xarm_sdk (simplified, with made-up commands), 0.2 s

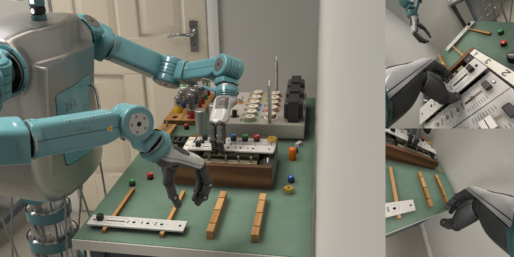R 486 -259 133, 0 0 -100, 82 57 0, 25, tips 15 27 125, 24 67 125, 6 66 125. L 488 125 89, 4 -1 -100, 1 100 -1, 37, tips 16 -20 125, 24 -72 126, 6 -72 125. Base. Camera 733 -1155 643, -23 91 -36, 97 22 -6
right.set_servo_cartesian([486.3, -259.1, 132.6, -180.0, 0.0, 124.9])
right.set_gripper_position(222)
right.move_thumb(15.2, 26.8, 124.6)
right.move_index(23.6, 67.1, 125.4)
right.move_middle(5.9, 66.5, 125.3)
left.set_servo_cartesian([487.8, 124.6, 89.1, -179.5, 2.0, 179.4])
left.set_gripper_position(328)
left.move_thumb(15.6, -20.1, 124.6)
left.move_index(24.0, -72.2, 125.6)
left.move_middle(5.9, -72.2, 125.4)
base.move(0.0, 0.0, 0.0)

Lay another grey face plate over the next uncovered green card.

right.set_servo_cartesian([486.2, -259.1, 132.6, -180.0, 0.0, 124.9])
right.set_gripper_position(221)
right.move_thumb(15.1, 26.5, 124.6)
right.move_index(23.6, 66.8, 125.3)
right.move_middle(5.9, 66.4, 125.3)
left.set_servo_cartesian([487.7, 124.7, 84.9, -179.5, 2.0, 179.4])
left.set_gripper_position(196)
left.move_thumb(17.4, -43.9, 118.6)
left.move_index(22.8, -59.9, 123.1)
left.move_middle(5.4, -60.0, 122.1)
base.move(0.0, 0.2, 0.0)
